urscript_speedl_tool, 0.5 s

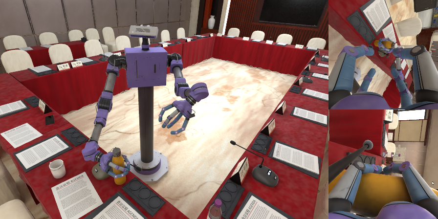R -195 917 815, 93 20 -31, -9 -69 -72, 13, tips 0 -18 173, 14 -1 170, -3 15 169, -16 1 171. L 38 627 886, -66 71 -26, -31 -57 -76, 79, tips 0 49 179, 49 0 179, 0 -49 179, -49 0 179. Camera 1044, 2 51 86, 100 -3 0

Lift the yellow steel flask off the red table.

speedl(in_tool([0.036, 0.112, -0.018, -0.01, -0.04, -0.03]), a=5) # right
rq_move(255) # right
set_thumb([0.000, 0.000, 0.000]) # right
set_index([0.000, 0.000, -0.001]) # right
set_middle([0.002, 0.001, 0.001]) # right
set_ring([0.000, 0.000, 0.000]) # right
speedl(in_tool([0.000, 0.000, 0.011, -0.01, 0.00, -0.02]), a=5) # left
rq_move(152) # left
set_thumb([0.000, 0.000, 0.000]) # left
set_index([0.000, 0.000, 0.000]) # left
set_middle([0.000, 0.000, 0.000]) # left
set_ring([0.000, 0.000, 0.000]) # left
